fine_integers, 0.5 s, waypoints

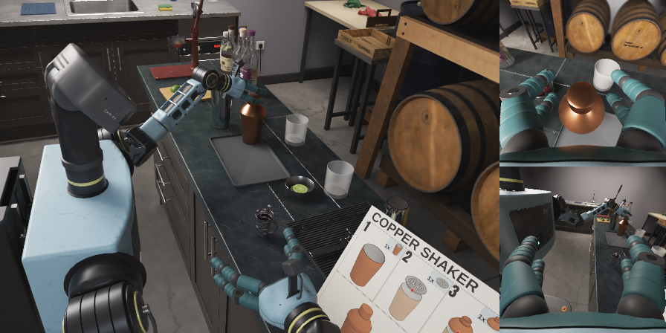R 306 -183 309, -19 98 -7, 98 20 10, 112, tips 19 -66 131, 19 66 131, -19 66 131, -19 -66 131. L 567 668 205, 84 33 -42, 36 -93 0, 72, tips 19 44 131, 19 -44 131, -19 -43 131, -19 44 132. Base. Camera 131 -642 812, 26 79 -55, 96 -28 6
30610,-18275,30858,-10554,-14167,-11101,11170,1855,-6586,13115,1857,6569,13122,-1857,6569,13122,-1857,-6571,13121,56697,66809,20524,-24522,-4538,-15604,7184,1856,4443,13104,1857,-4361,13140,-1857,-4328,13115,-1857,4362,13152,0,0,0

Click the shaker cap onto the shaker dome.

30588,-18268,30864,-10561,-14164,-11092,11170,1855,-6583,13117,1857,6567,13123,-1857,6567,13123,-1857,-6567,13123,53616,65633,28343,-24520,-4539,-15608,8443,1856,5037,13086,1857,-5050,13121,-1857,-5018,13096,-1857,5095,13130,-1,6,-1
